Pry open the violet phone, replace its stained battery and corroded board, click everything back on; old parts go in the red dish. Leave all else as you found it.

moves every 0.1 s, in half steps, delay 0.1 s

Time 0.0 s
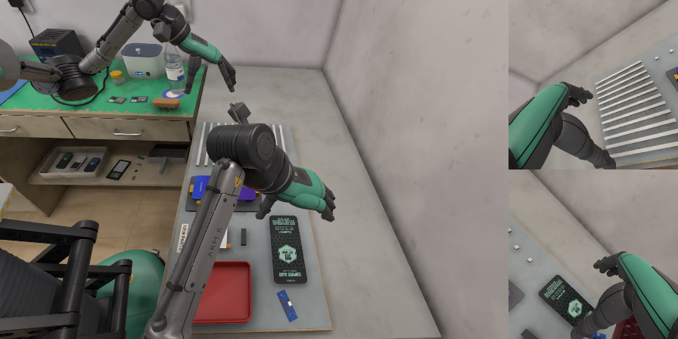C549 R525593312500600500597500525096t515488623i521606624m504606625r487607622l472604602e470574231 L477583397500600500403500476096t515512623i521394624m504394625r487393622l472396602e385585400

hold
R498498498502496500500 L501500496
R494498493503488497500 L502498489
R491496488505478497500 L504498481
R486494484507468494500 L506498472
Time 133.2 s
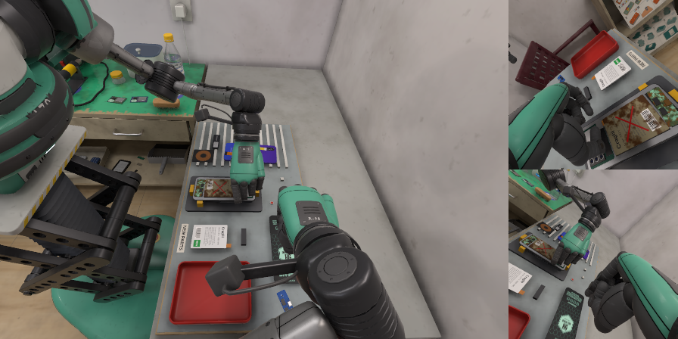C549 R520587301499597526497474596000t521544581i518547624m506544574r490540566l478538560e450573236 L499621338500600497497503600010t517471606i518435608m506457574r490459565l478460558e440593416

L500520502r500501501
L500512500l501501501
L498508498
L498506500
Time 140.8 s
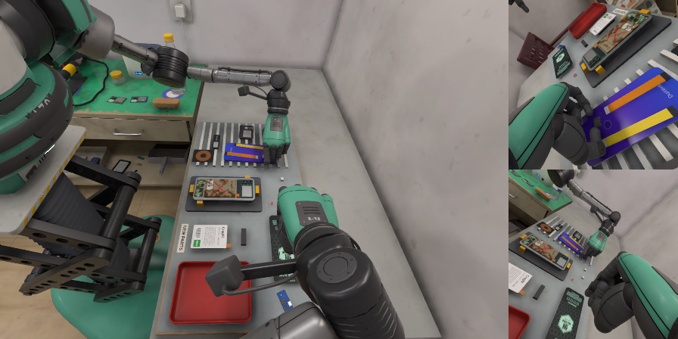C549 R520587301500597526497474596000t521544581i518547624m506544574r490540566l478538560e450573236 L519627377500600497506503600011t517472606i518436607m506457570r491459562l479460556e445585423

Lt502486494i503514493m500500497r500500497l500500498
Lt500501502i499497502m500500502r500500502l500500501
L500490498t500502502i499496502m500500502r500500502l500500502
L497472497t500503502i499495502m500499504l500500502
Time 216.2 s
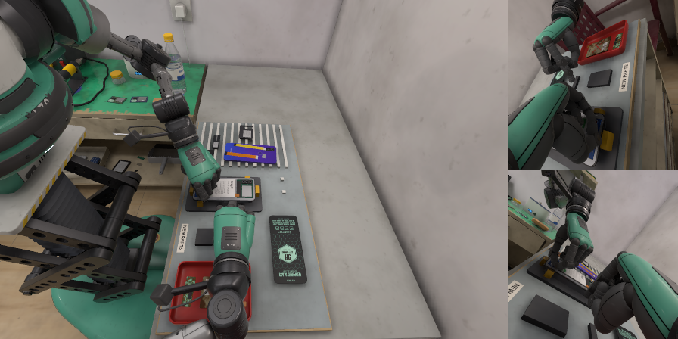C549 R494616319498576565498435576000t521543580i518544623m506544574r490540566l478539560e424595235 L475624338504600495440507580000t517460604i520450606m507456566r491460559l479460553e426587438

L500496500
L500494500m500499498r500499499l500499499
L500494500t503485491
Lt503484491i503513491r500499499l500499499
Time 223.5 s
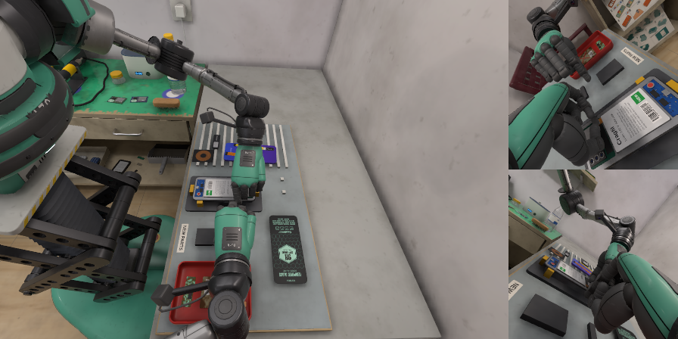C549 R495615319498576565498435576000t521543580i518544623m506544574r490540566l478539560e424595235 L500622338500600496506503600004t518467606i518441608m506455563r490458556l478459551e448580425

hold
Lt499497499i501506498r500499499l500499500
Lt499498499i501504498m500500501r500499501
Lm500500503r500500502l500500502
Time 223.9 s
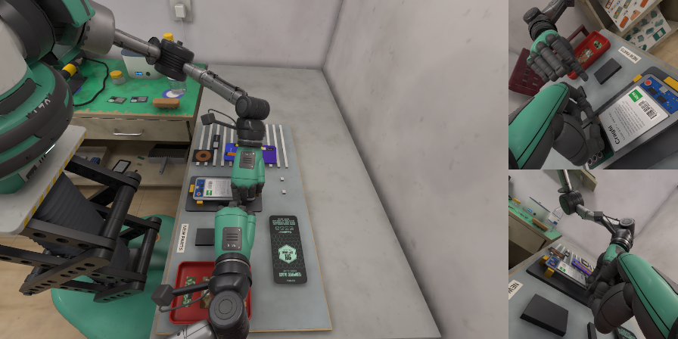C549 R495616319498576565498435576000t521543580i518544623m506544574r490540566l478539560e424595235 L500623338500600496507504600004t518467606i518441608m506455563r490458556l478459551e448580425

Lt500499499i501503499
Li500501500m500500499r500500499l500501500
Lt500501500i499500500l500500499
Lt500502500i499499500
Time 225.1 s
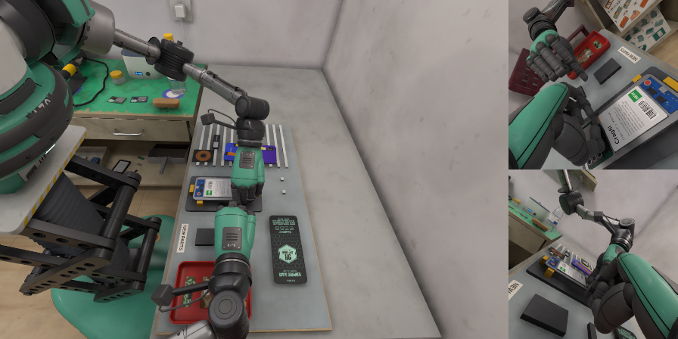C549 R495616319498576565498435576000t521543580i518544623m506544574r490540566l478539560e424595235 L500624338500600496507503600006t518468606i518438608m506457571r490459562l478460556e448580425

L500484510r500500502
L499474525r500500502
L500478559r500500502l501500501
R501500504 L500488588r500500502
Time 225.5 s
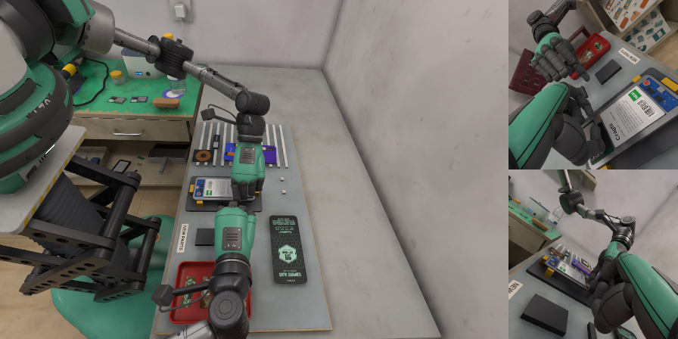C549 R495616319498576565498435576000t521543580i518544623m506544574r490540566l478539560e424595235 L500620342500600497507503600007t518469606i518437608m506456574r490459564l478460558e446578429

R504500520 L502496604
R511500541 L500500604502500502500l500501501
R518502566 L502504604e463474549
R523504581 L500510598
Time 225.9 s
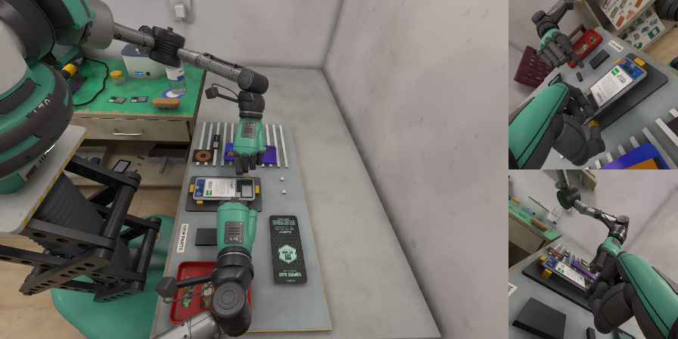C549 R496616323498576565497435576000t521543580i518544623m506544574r490540566l478539560e426596237 L500619361500600497507503600007t518469606i518437608m506456574r490459566l479460559e440575438

R520508567 L501518571
R514512544 L500524539
R506508519 L499518516502500500500
R501502506
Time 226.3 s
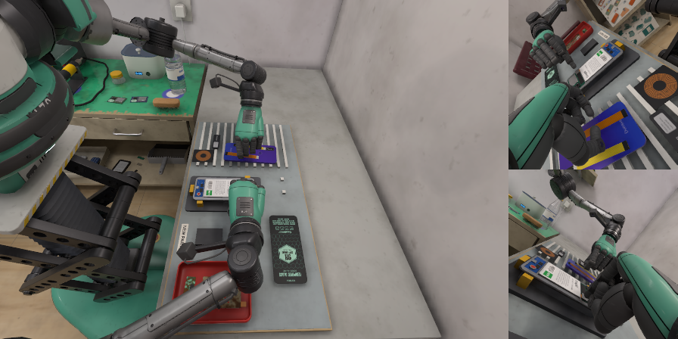C549 R500618338498576564498436576000t521543580i518544623m506544574r490540566l478539560e432598247 L500623377500600497507503600007t518469606i518437608m506456574r490459566l478461560e434573444

hold
hold
R498504498 L502506498500504500500
R498510498498500500500 L501512496500508500500
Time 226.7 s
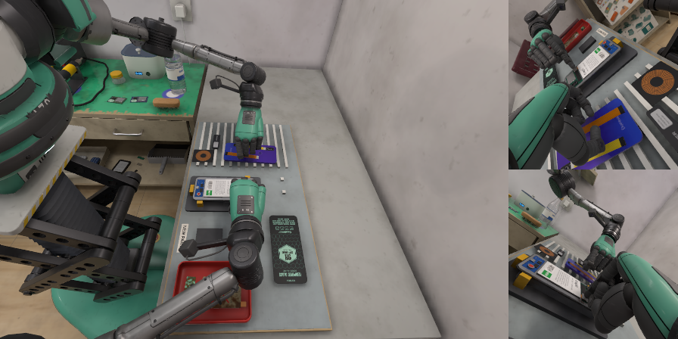C549 R500618338498576565498435576000t521543580i518544623m506544574r490540566l478539560e432598247 L500623377500600498507502600007t518469606i518437608m506456574r490459566l478461560e434573444

R498514498 L501514496
R500516500i500502501 L502512498500502500500
R500520500 L500510500
R498524500i499503501 L500508500
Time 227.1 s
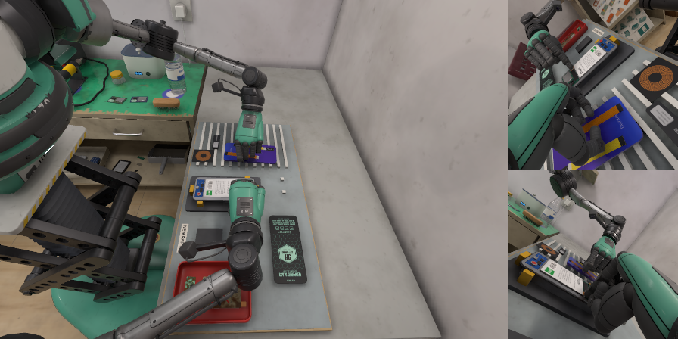C549 R500619337498577564498436577000t521543580i518545624m506544574r490540566l478539560e432599247 L500626377500600497510503599007t518469606i518437608m506456574r490459566l478461560e435574443

R498524502i499503501
L502502502
hold
hold
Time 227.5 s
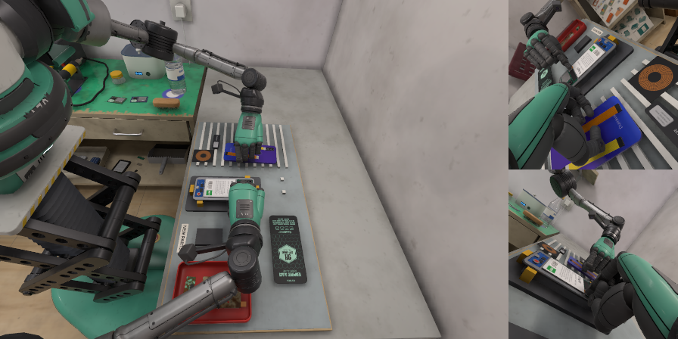C549 R500620337498576565497435576000t521544580i517549625m506544574r490540566l478539560e432599247 L500627376500600497510503599007t518469606i518438608m506456574r490459566l478461560e435574442

L502502502i499499500
hold
Ri500499500 Lt499500500
L505504503
hold
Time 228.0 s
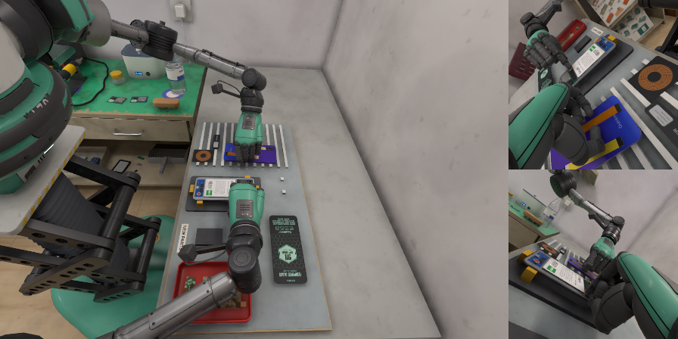C549 R500620337498576565497435576000t521544580i517549625m506544574r490540566l478539560e432599247 L500627377500600497510503599007t518469606i518437608m506456574r490459566l478461560e435574442

Ri500498499
Lt500500501
hold
Ri500497499
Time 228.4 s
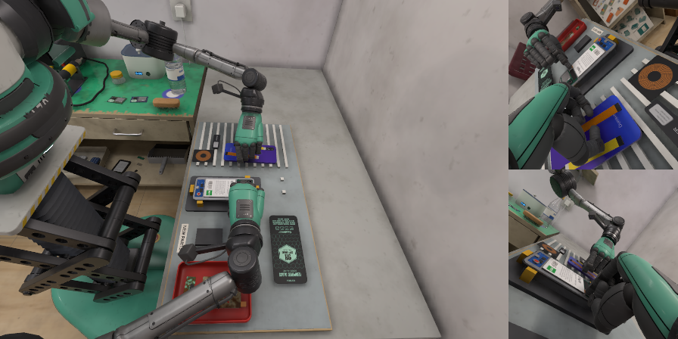C549 R500620337498576565497435576000t521544580i517550625m506544574r490540566l478539560e432599247 L500627377500600497510503599007t517469606i518437607m506456574r490459566l478461560e435574442

R499512506 Lt500496500i500504500
R499494506
R505480495i499500500 Lt500496500i501505500
R517472474i499500500e510484481 Li501504500
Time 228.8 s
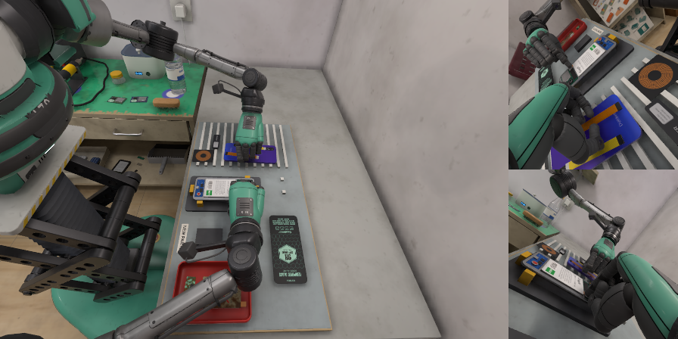C549 R500619337498577564498436577000t521544580i517547624m506544574r490540566l478539560e432599247 L501627377500600497510503599003t518466606i518440607m506456574r490459566l478461560e435574442

R528476447i500499500 Li501504501
R536490429i500499500 Lt500503500i499500500
R536498429 Lt500501499i500502499m500500499r500500499l501500499
R529500445 Lt500498498i500502498m500500497r500500497l501500497
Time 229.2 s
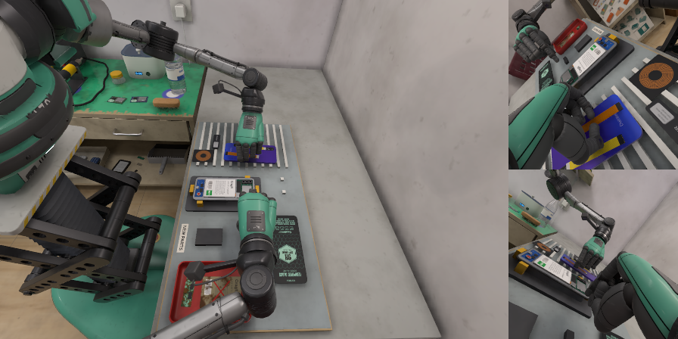C549 R506615325498577564498436577000t521544580i517547624m506544574r490540566l478539560e434595243 L501627377500600497510503599001t518466606i518442607m506456574r490459566l478461560e435574442

R518500468 Lt500498499
R507498486 Lt500497499i500503499m500500497r500500497l501500497
Lt500498500m500500497r500500497l501500497
Lm500500497
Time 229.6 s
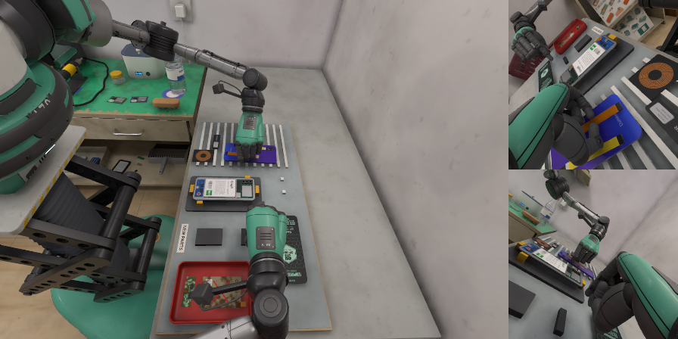C549 R509615319498577564498436577000t521544580i517548624m506544574r490540566l478539560e436594242 L501627377500600497510503599001t518465605i519443607m506456571r490460562l479461556e435574442

Lm500500497r500500497l500499498
L500500500
L500498500m500500497r500499498l500499499
L500494500
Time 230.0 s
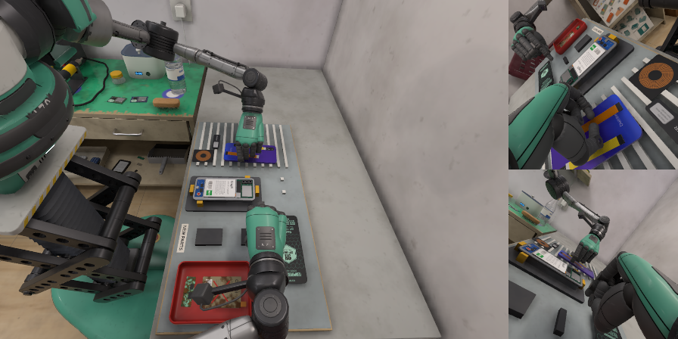C549 R509615319498577564498436577000t521544580i517548624m506544574r490540566l478539560e436594242 L501627377500600497510503599001t518465606i519443607m506456567r490460559l479460554e435574442

L500488500
L497480497t501496499i501504499m500499499r499499499l500499499
L495468487500498500500
L486464464500494500500
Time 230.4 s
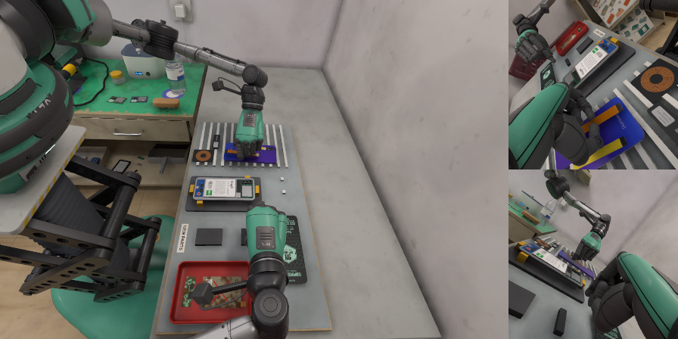C549 R509615319498577564498436577000t521544580i517548624m506544574r490540566l478539560e436594242 L500623376500600497510503599001t518465606i519444608m506455565r490458558l479459553e435573443

L476472434500492500500
L469482413500490500500
L466492407498490500500
L466498407498490500500e518512478
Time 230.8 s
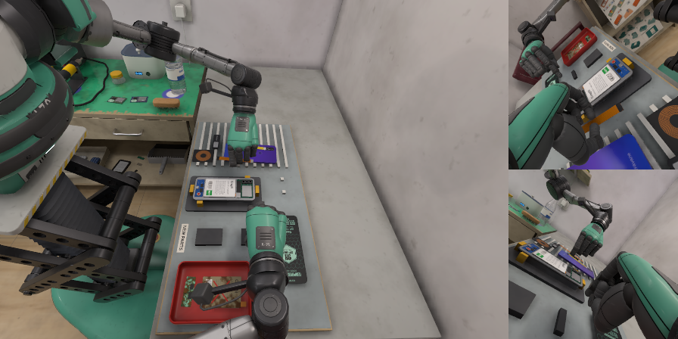C549 R509615319498577564498436577000t521544580i517548624m506544574r490540566l478539560e436594242 L495619362500600498504502600001t518465607i519444608m506455565r490458558l478459552e436574442

L465502405500490500500
L471508420500492500500
L479516447498494500500
L490516473
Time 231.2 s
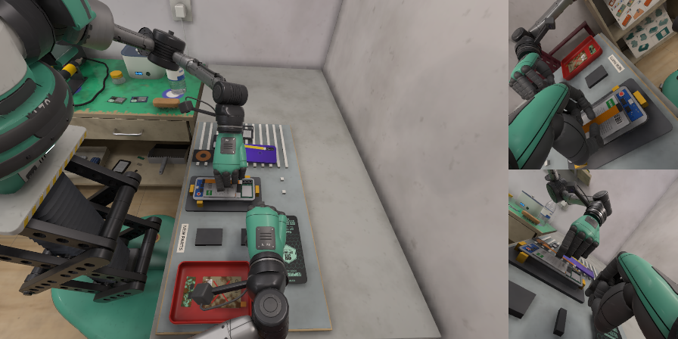C549 R509615319498577564498436577000t521544580i517548624m506544574r490540566l478539560e436594242 L489620344500600498497502600001t518465607i519444608m506455565r490458558l478459552e440578436

hold
hold
L498500500
hold
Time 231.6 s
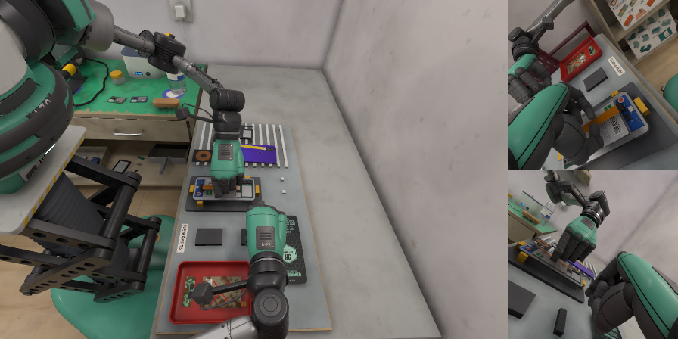C549 R509615319498577564498436577000t521544580i517548624m506544574r490540566l478539560e436594242 L488622342500600497496503600001t518465607i519444608m506455565r490458558l478459552e440579434

L500502498506500499500
L501506496514502497500
L499508496514502497500
L499508496508500498500
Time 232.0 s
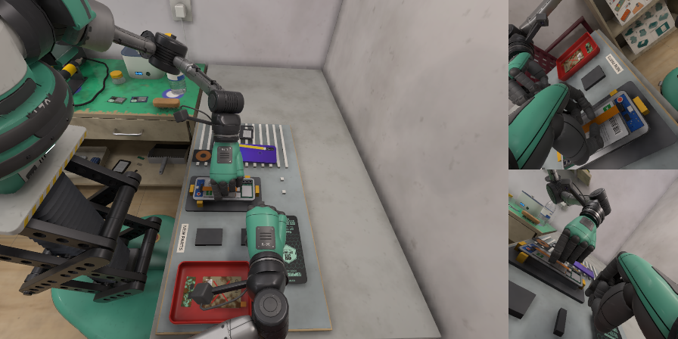C549 R509615319498577564498436577000t521544580i517548624m506544574r490540566l478539560e436594242 L488623341501600504497496600001t518465607i519444608m506455565r490458558l478459552e442579432

L500506498
hold
hold
Lt500496498r500499499
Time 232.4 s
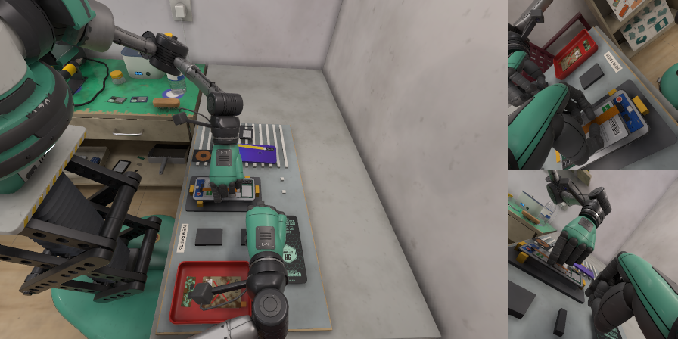C549 R509615319498577564498436577000t521544580i517548624m506544574r490540566l478539560e436594242 L488624341502600505497495600001t518465607i519444607m506455565r490458558l478459552e443579432

Lt500498498i500500499m500501502r500500501l501501501
R500500500 Lt499500499i499496500m500501506r500500502l501502503
Lt500502500i499494501m500500506r500502507l501502506
Lt500503500i499493501m500500504r500500504l500501505
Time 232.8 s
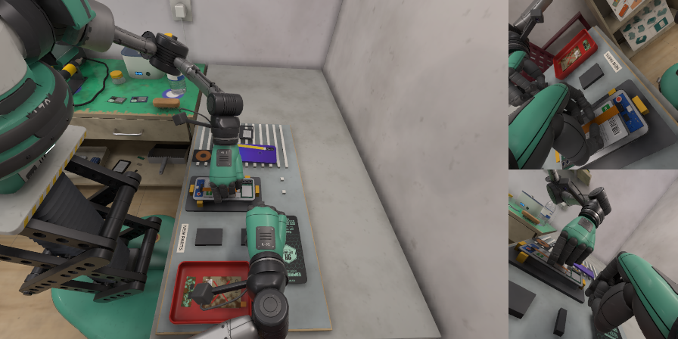C549 R509615319498577564498436577000t521544580i517548624m506544574r490540566l478539560e436594242 L488624341502600505497495600002t518466606i519442606m506456570r490459561l479461555e443579432

Li499494502m500500502r500500504
Lt500502500i499495502m500500502r500500502l500500502
Li499495502m500500502
Lm500500502r500501501
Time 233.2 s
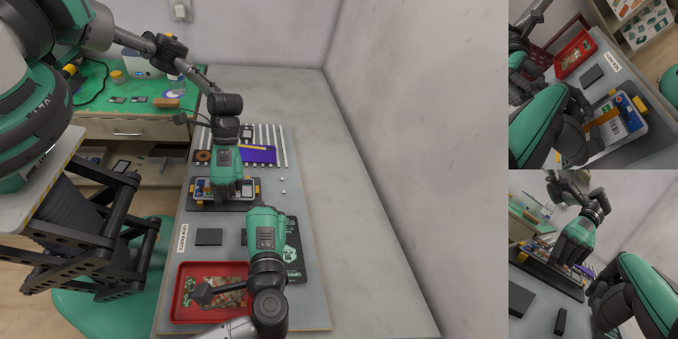C549 R509615319498577564498436577000t521544580i517548624m506544574r490540566l478539560e436594242 L488624341502600505497495600006t518469606i518439607m506456572r490459565l479461559e443579432

Li499496502m500500502
Lt500499500r500500501
Li499497502
L500500502t499500500
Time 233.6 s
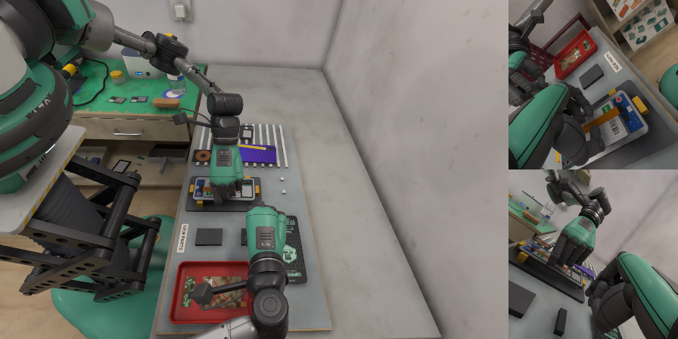C549 R509615319498577564498436577000t521544580i517548624m506544574r490540566l478539560e436594242 L488624341502600505497495600007t518469606i518437607m507456574r490460566l479461560e443579432

L504488509t500497499i500502500m500500499r500500499l500500499
L509474523500502500500t501492497i501507497m500500497r500500497l500500498
L521476551498504500500t502487494i503513493l501500497
R497500503 L533486577496504501500t500503501i500499501m500500501r500500501l500500501
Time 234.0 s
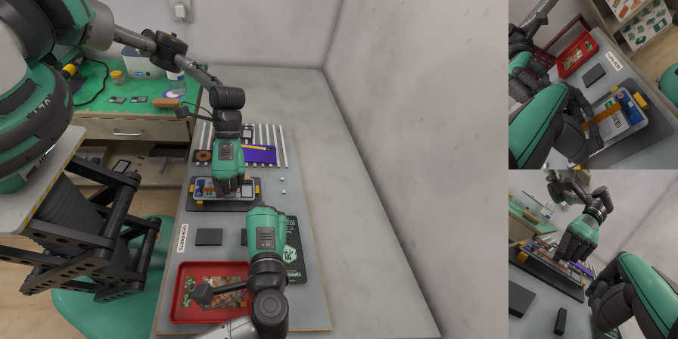C549 R509615319498577564498436577000t521544580i517548624m506544574r490540566l478539560e436594242 L489620345502600505498495600000t518463604i519441606m507456572r490460564l478461558e442578433

R485500515 L538494592496506501500t499507503
R470500531 L538498594496506501500l500500502
R453500549 L540500592496506501500r500500501
R440502562e470514494 L540502592496506501500
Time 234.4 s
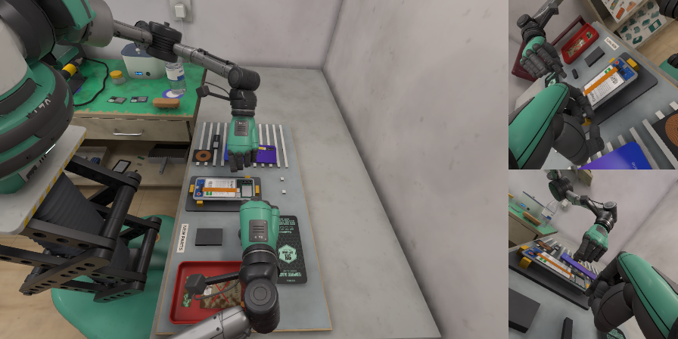C549 R503615325498577564498436577000t521544580i517548624m506544574r490540566l478539560e432596242 L498619366501600501503499600005t518468606i518438608m507456574r490460566l478461560e437573442

R433502568e469514496 L538504592496504501500
R434504565502500500500e469514500 L535510587496504501500
R448508552 L526520562498504500500
R466512534 L513526534
